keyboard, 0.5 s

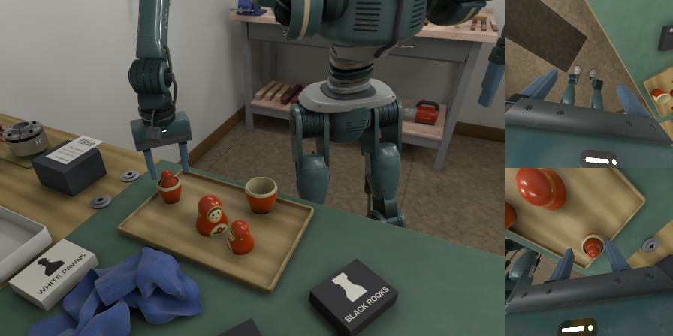R -195 444 628, 0 100 0, -94 0 -35, 58. L 442 265 567, 0 100 0, -98 0 -20, 110. Base. Camera 540, -2 58 82, 100 3 0

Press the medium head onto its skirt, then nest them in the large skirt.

R> d88 r8 s79 q9
